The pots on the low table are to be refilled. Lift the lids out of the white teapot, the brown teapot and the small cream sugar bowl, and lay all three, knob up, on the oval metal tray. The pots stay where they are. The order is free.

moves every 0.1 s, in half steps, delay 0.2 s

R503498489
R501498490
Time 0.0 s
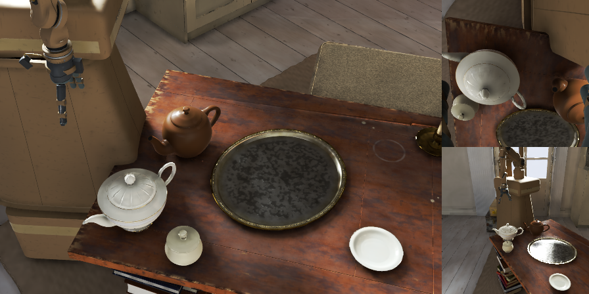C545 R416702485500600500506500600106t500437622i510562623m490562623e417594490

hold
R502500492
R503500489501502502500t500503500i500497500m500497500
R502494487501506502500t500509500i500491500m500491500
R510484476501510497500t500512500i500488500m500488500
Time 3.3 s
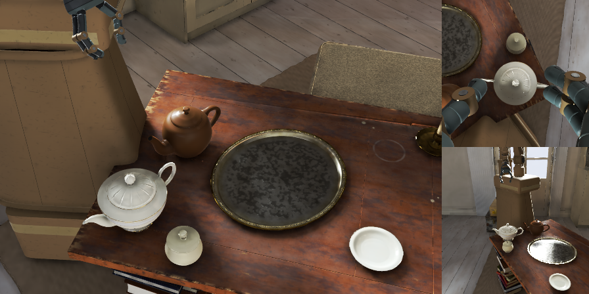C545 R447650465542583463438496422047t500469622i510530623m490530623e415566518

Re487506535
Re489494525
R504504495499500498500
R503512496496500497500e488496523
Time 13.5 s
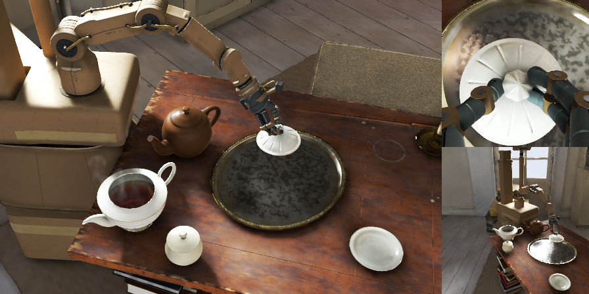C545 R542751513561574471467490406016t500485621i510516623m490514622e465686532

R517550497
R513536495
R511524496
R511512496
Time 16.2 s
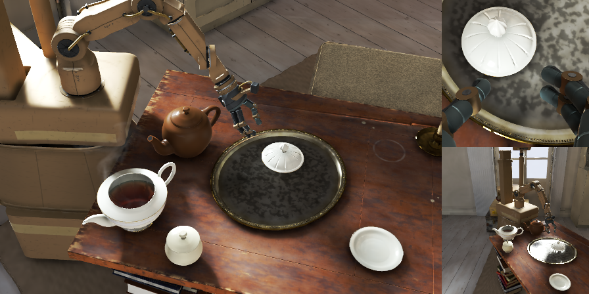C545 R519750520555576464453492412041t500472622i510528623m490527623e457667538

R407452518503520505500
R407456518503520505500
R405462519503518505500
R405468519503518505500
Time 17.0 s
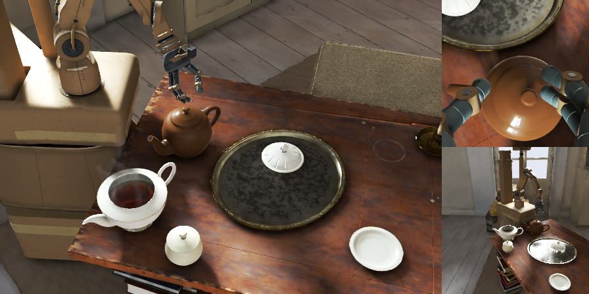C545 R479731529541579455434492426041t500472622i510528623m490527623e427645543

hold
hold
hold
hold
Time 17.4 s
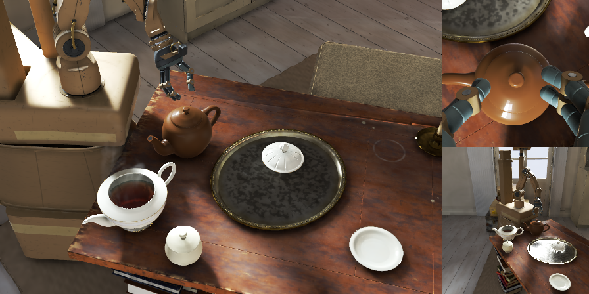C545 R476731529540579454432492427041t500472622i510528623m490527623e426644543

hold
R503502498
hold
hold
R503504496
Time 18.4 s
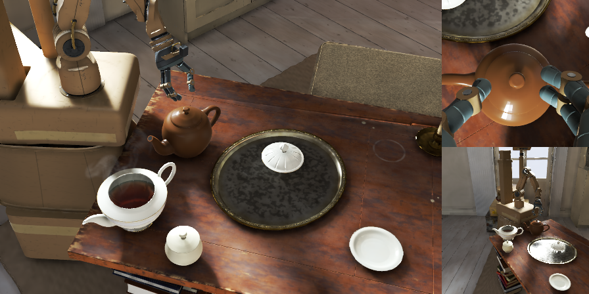C545 R477733528539579453431492428036t500475622i510525623m490525623e429645544

R504548491t500505499i500497499m500496499
R502536495t500504500i500496500m500496500
R501522497t500504500i500495500m500495500
Rt500503501m500496501
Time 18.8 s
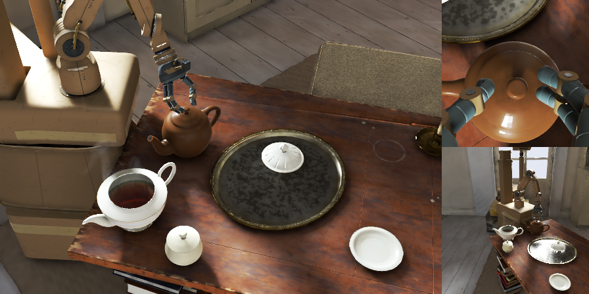C545 R478742527539579452429492430032t500477622i510524623m490523623e437649546

Rt500504500i500496500m500496500
R503504496t500504500i500496500m500495500
Rt500505500i500496500m500495500
Rt500504500i500496500m500495500
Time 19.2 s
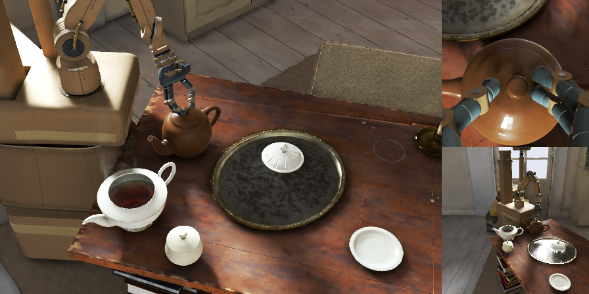C545 R478743527539579452429492430022t500481622i510519623m490518623e439650546

Rt500504500i500496500m500495500
Rt500505500i500496500m500494500
Rt500499500i500496500m500499499
Rt500499500i500496500
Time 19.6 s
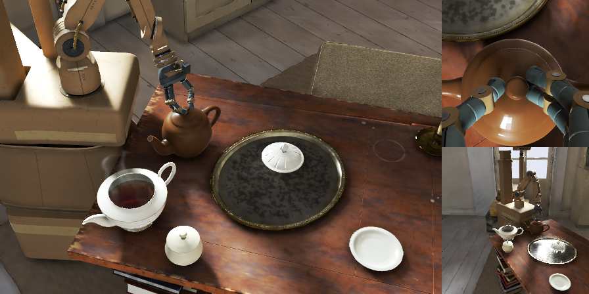C545 R478743527539579452429492430015t500485622i510514623m490515624e439650546

R503504498t500502499i500499500m500497499
R503498498t500508498i500498499m500494499
R503492496t500512496i500495498m500491498
R501484497t500514495i500492497m500489497
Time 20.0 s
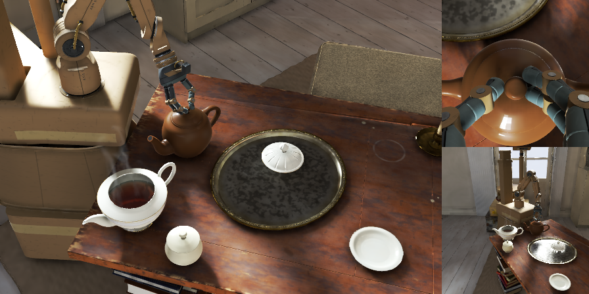C545 R478743527539579452429492430014t500485622i510513623m490514624e438650546

R501480497t500512495m500488496
R503476496
R503480496
R501492497
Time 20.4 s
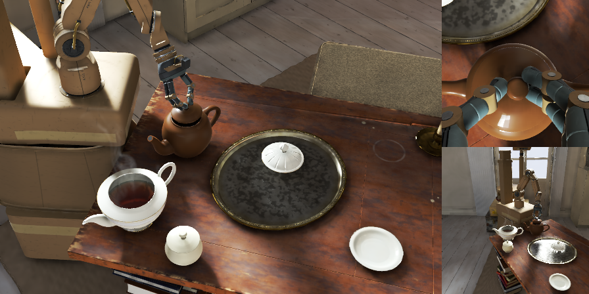C545 R478738527539579452430492429012t500487622i510512623m490514624e433647545

hold
hold
R518500487
R536494475
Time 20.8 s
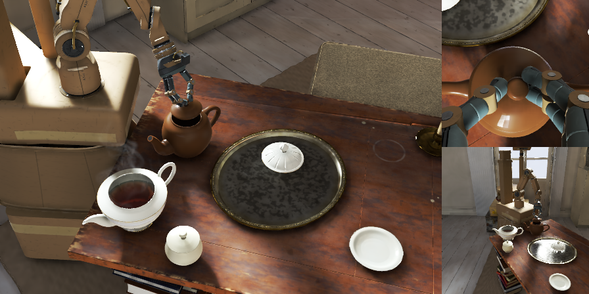C545 R478736527539579452430492430012t500487622i510512623m490514624e432646544

R555492460
R570492449500498500500
R580496443500494500500
R584502441499492498500
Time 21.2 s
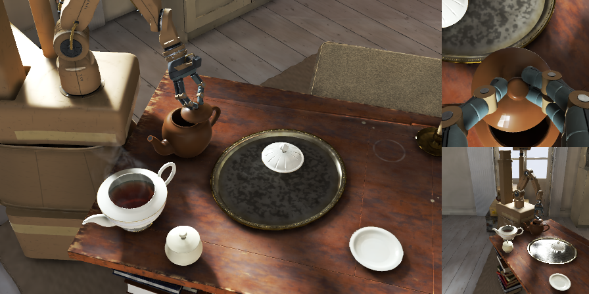C545 R489734519539579453430492429012t500487622i510512623m490514624e436648540

R584514441499492498500
R583526444499492498500
R577544450499490498500
R567562455499490498500
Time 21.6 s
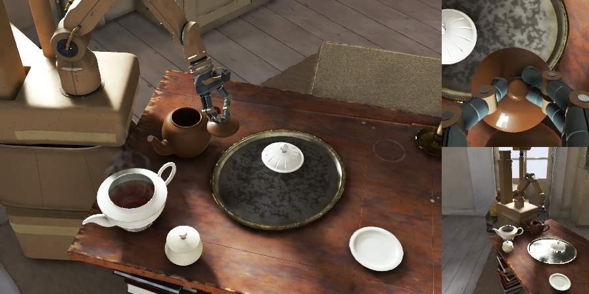C545 R505736508541579455433492426012t500487622i510512623m490514624e444654535

R552578466
R537590477501496497500
R524590486501496497500
R515584494
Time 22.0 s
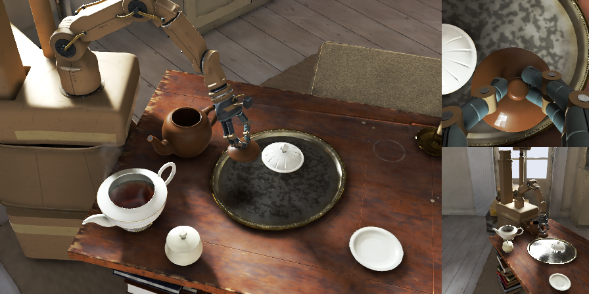C545 R518754499543579457437492422012t500487622i510512623m490514624e459672528

R511564499
R509544500
R506530499
R506522499
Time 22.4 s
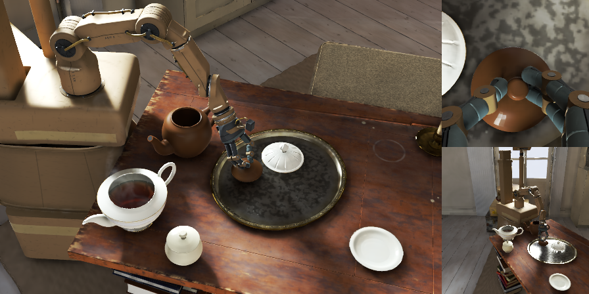C545 R519768498544579457438493422012t500487622i510512623m490514624e463683527

R506514499
hold
hold
Rt500506498i500497499m500494498
Rt500501500i500500501m500500501
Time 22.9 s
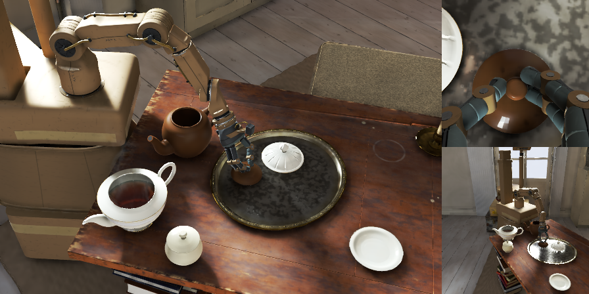C545 R519769498545579457438492422014t500485623i510512623m490514624e463685527

Rt500499500i500501500m500501500
Rt500498500i500502500m500502500
Rt500498500i500502500m500503500
Rt500497499i500503499m500503500
Rt500495499i500507499m500506500
Rt500496500i500506500
Rt500498500
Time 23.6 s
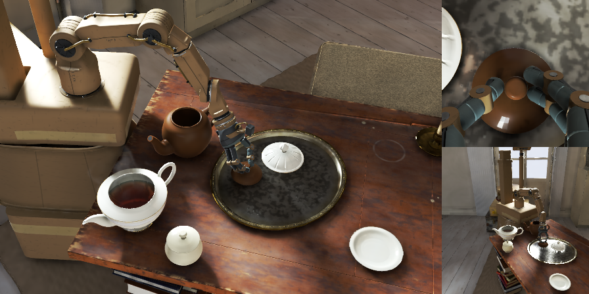C545 R519770498545579457438493422019t500482622i510514623m490517623e464685527

Rm500501500
R505494497t500494500i500506500m500505500
R504478495t500492500i500508500m500506500
R493472479500504500500
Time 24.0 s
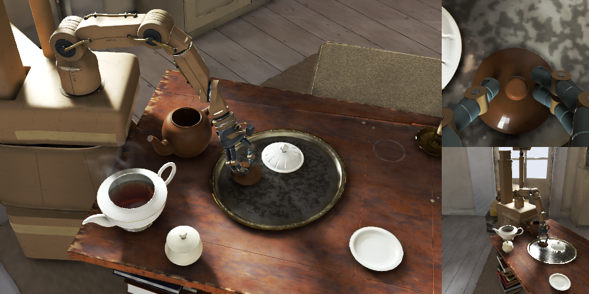C545 R519770498545579457438493422027t500479622i510520623m490521623e463684527

R473474453500510500500
R458476430498516501500
R451478417498520501500
R449476414498520501500
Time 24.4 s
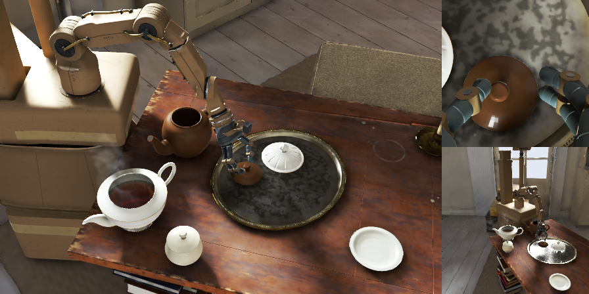C545 R514763491543579455434493425041t500472622i510527623m490527624e460677522

R446472413498522501500
R446470413498522501500
R448468412497520502500
R449470409497522502500
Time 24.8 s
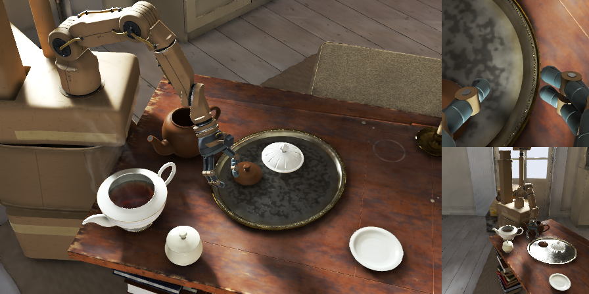C545 R502757472536578449424493436041t500472622i510527623m490527623e453671513

R449472409498522501500
R449474409498520501500
R450476411497520502500
R456482422497518502500
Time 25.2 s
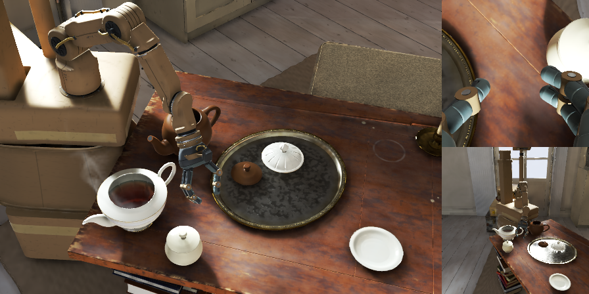C545 R491750456529578444416492447041t500472622i510527623m490527623e448669507

R468490440498512501500
R484496459498508501500
R497498479
hold
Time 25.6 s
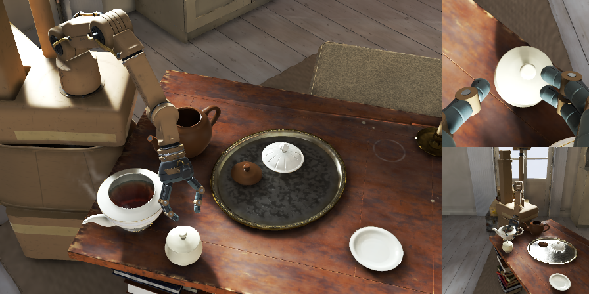C545 R479746439521577440410492458041t500472622i510527623m490527623e442670501

hold
hold
R507518484t500505500i500495500m500495500
R510534476501502502500t500504499i500497499m500496499
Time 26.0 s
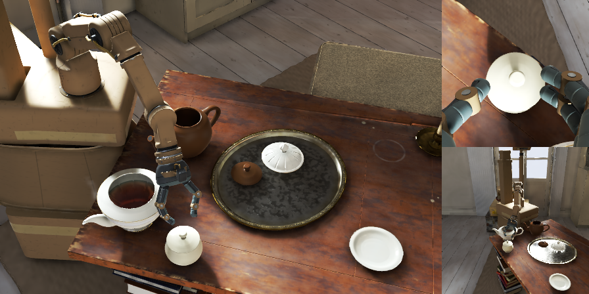C545 R479746438520576439409491459041t500472622i510527623m490527623e442670501

R510542476t500502500i500498500m500497500
R510542481t500505500i500495500m500495500
R509532488m500495500
R507522492m500495500
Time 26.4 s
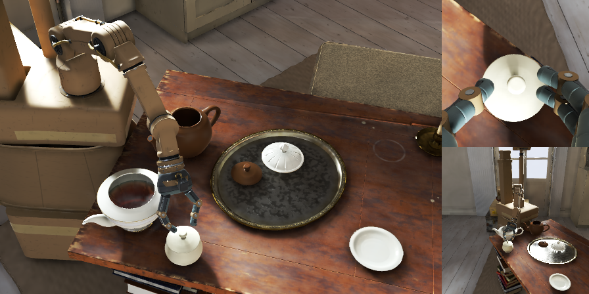C545 R479752435519577439409491460035t500475622i510524623m490524623e444675498

R507512492t500505500i500495500m500495500
Rt500505500i500495500m500495500
Rm500495500
Rt500505500i500495500m500495500
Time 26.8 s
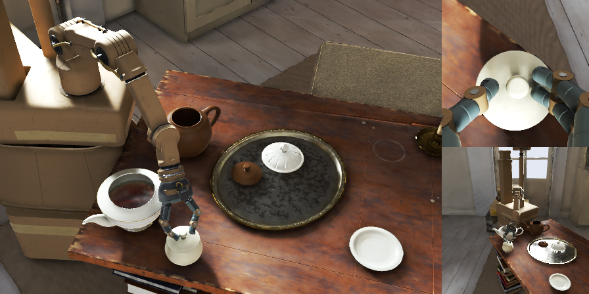C545 R479757435519577439409491460024t500480622i510519623m490518623e444680497

Rt500504500i500495500m500494500
Rt500504500m500494500
Rt500499500i500495500m500493499
Rt500502499i500499500m500497499
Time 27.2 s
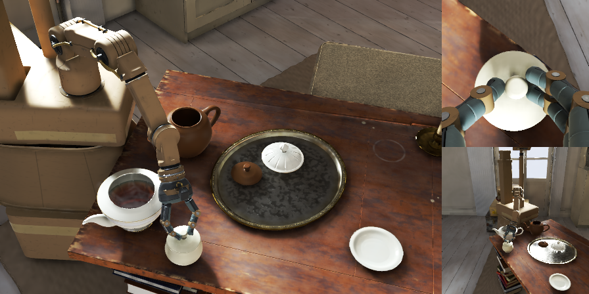C545 R479757435519577439409491460015t500485622i510514623m490515624e444679497

Rt500507497i500496498m500494497
Rt500513495i500494497m500492496
R508498493t500513495i500493497m500490496
R508492493
R507484492t500509497i500494498m500492498
R507478492t500507497i500495498m500493498
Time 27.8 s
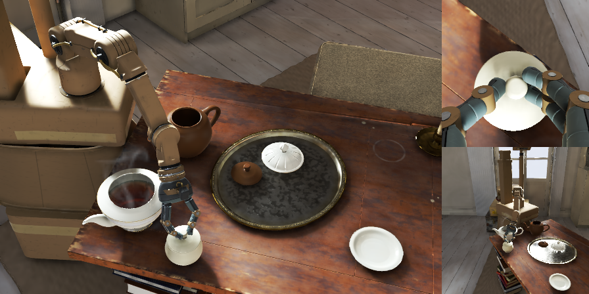C545 R479756435519577439409491459012t500486622i510512623m490513623e444679497

R505474493
R505474493
R507484492
Rt500509497i500494498m500492497
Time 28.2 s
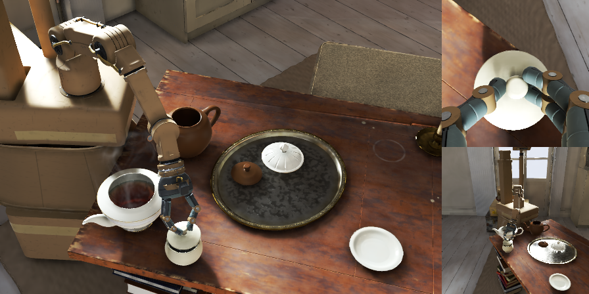C545 R479752435519577439409491459013t500486622i510513623m490513623e443676498

R506500494t500510497i500493498m500491497
Rt500511496i500492497
Rm500490496
R508500493
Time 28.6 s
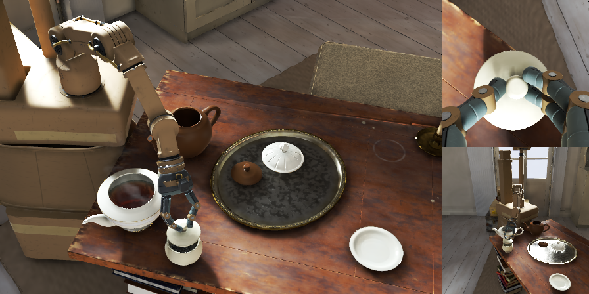C545 R480750435519577439409491459012t500486622i510512623m490513623e443674498

R521498504500496500500
R539498520500490500500
R557498537500486500500
R574498550500480500500
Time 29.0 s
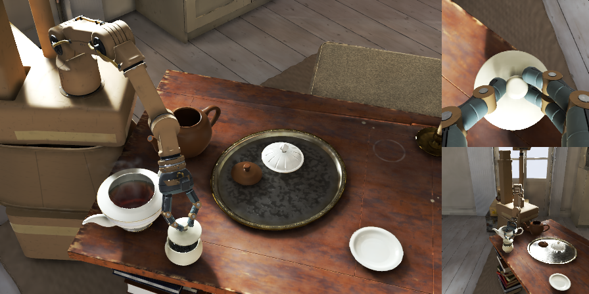C545 R482749437521576439410491457012t500486622i510512623m490513623e444674500

R584500559500476500500
R586500559500476500500
R587502561502476499500
R587506561502476499500
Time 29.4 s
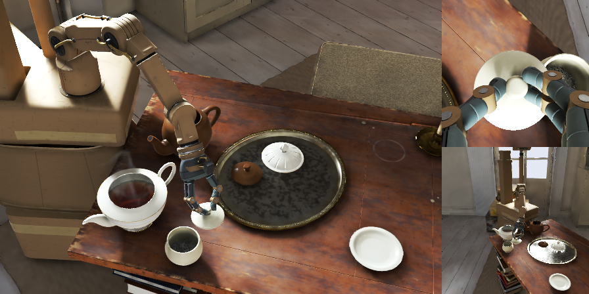C545 R498749450530576442418490444012t500486622i510512623m490513623e451674506

R587512561499476498500
R589516560499476498500
R587528557502476499500
R581542553502480499500
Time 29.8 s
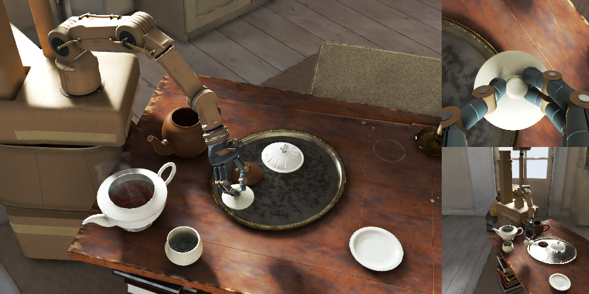C545 R516751465540576448429490431012t500486622i510512623m490513623e457680513

R567560541501484497500
R550572527501488497500
R532566512
R520550498
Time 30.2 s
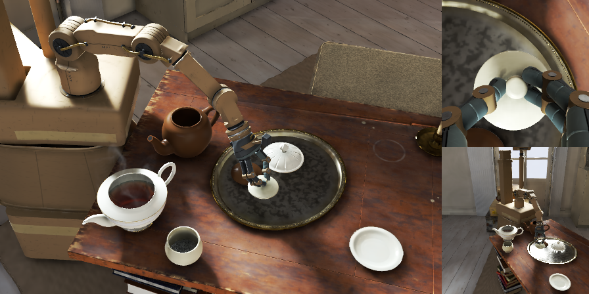C545 R530761477547575454439491422012t500486622i510512623m490513623e462695517

R515534494
R512524493t500509496i500494497m500492497
R510516494t500507497i500495498m500494498
hold
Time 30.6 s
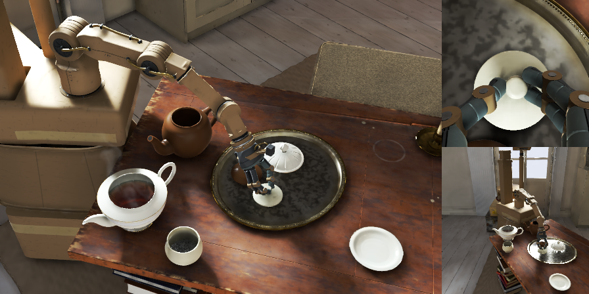C545 R532770478548575455440491421012t500486622i510512623m490513623e463703518

Rt500509496i500495498m500493498
Rt500511496i500494498m500492498
Rt500509497i500495498m500494498
Rt500503499i500498499m500498499
Rt500499500i500501500m500501500
Rt500498500i500501500
Rt500498500i500502500m500502500
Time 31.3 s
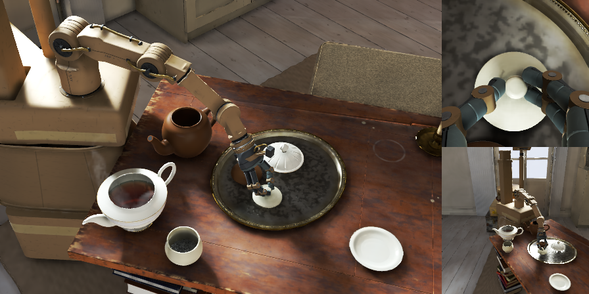C545 R532771478548575455440491421016t500484622i510513623m490514623e463703518

Rt500497500i500503500m500503500
Rt500496500i500505500m500505500
R512506493i500504500m500505500
hold
Ri500502500
R512502493t500498500i500503500m500503500
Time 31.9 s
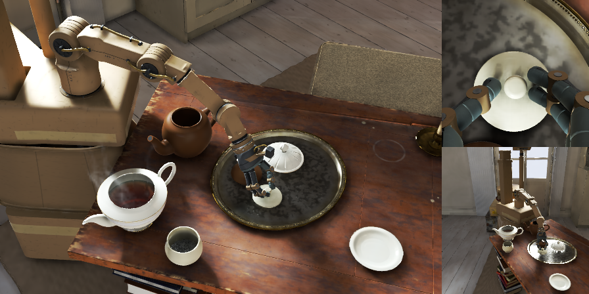C545 R532771478548575455440491421023t500480622i510517623m490518623e463703518

R512488493t500492500i500509500m500508500
R510470494t500487500i500514500m500513500
R505446497t500483500i500517500m500517500
R497424499t500482500i500519500m500518500
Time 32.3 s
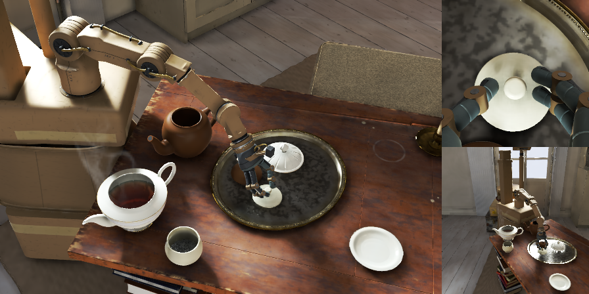C545 R532768478548575455440491421033t500476622i510523623m490523623e463699518

R483412507t500481500i500520500m500519500
R468410513501500502500t500481500i500520500m500519500
R458414519t500480499i500516500m500518499
R454424521t500486500i500512501m500515500
